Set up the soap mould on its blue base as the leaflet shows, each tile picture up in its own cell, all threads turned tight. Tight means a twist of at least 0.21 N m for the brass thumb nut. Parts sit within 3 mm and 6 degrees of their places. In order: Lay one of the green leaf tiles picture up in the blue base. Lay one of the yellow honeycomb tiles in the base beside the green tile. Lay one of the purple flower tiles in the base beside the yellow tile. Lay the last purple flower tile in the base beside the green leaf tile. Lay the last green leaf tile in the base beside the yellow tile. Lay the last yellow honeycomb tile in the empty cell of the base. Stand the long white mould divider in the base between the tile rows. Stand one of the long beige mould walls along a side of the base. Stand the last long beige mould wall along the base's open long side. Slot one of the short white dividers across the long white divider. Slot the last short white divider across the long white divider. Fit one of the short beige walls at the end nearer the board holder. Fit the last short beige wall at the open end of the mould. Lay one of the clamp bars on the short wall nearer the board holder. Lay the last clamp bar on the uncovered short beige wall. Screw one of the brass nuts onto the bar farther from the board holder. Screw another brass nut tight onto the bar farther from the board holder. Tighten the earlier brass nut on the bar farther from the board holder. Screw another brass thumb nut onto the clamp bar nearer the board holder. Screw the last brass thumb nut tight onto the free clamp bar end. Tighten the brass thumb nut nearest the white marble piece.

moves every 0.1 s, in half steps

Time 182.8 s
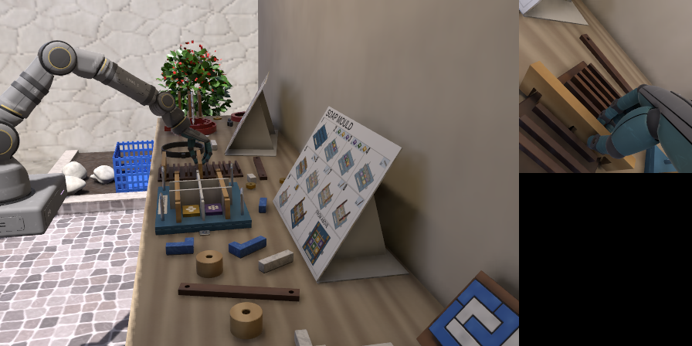C518 R451610611500600500598500518009t513528605i518550606m503549605e365526569

Rt500508498i499495498m499496497
Rt500509497i499495498m500496498
Rt500510497i500495499m501496499
hold
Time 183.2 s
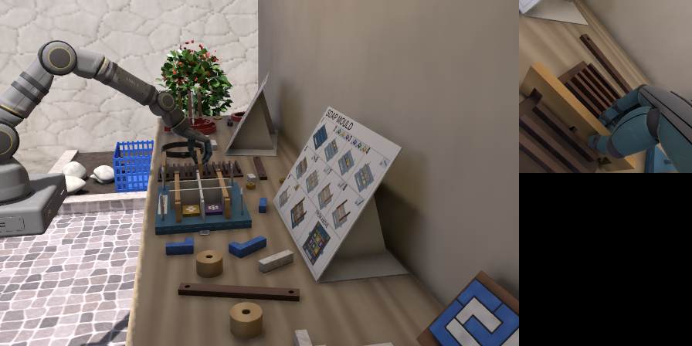C518 R451610611500600500598500518008t513529605i517549605m503549605e365526569

hold
hold
R502476500
R502452498
R501414494500504500500
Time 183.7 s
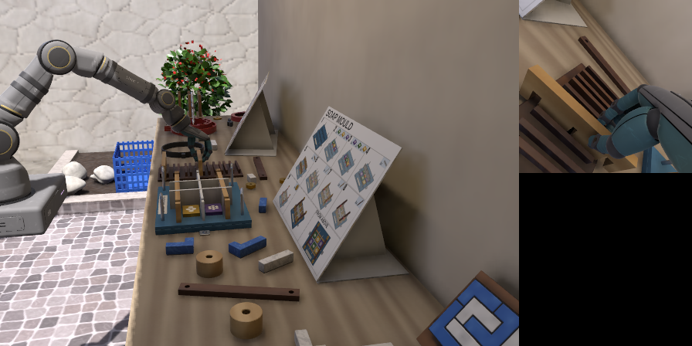C518 R451607611500600500598500518008t513529605i518549606m503549605e365525568

R499394488500508500500
R499384478500520500500
R499396467500532500500
R499426457500542500500
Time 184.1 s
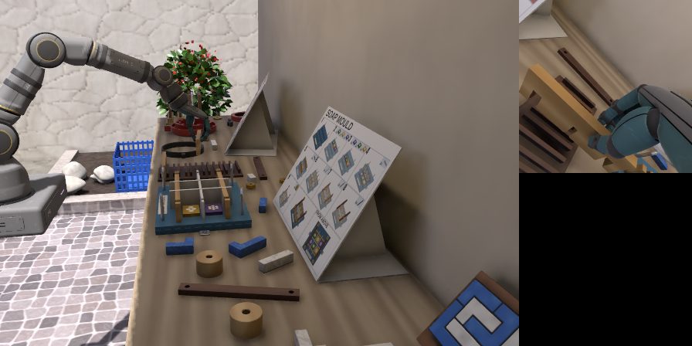C518 R451589608500600500600500508008t513529605i518549606m503549605e360521565

R500458453500546500500
R500484451500546500500
R500494451498546500500
R498498451498546500500
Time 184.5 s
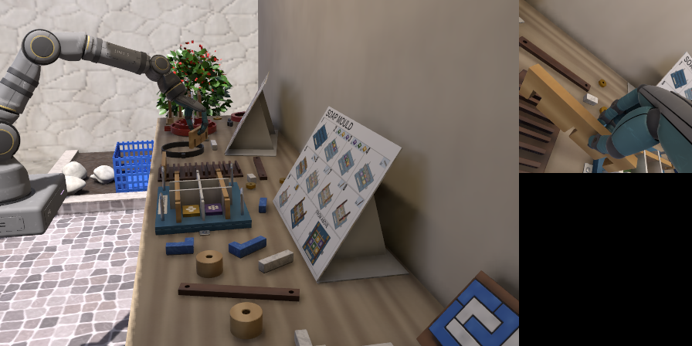C518 R451583600500600501598500481008t513529605i518549606m503549605e357519565

R498498451498548500500
R498498451500548500500
R500498451500548500500
R500498451500546500500
